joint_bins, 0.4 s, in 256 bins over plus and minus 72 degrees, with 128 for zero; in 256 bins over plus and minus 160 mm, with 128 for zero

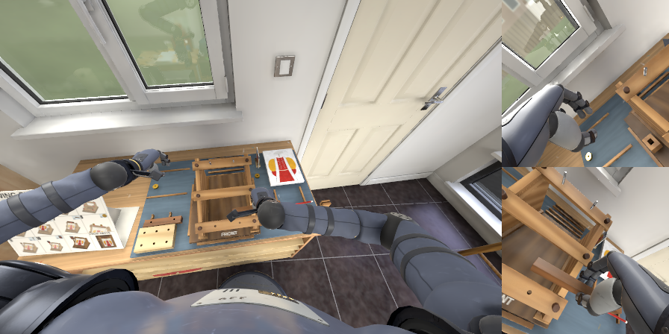R joints 44 23 -87 117 8 -85 77, 403 15 953, 4 1 -100, 97 24 4, 10, tips 15 33 124, 25 58 125, 7 59 125, -10 43 56, -22 42 51. L joints -18 78 -4 125 22 -45 62, 474 379 1053, 25 2 -97, -97 -5 -25, 26, tips 15 -26 124, 24 -67 126, 7 -67 125, -10 -40 66, -21 -39 60. Torso joints 855. Base. Head 6 52. Camera 125 9 1559, 61 6 -79, 11 -99 0

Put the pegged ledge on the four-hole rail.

119 104 114 118 103 116 140 0 128 128 128 128 128 128 128 128 128 128 128 128 128 128 128 124 129 132 128 128 129 130 68 128 128 128 128 128 128 128 128 128 128 128 128 128 128 128 127 128 128 128 128 128
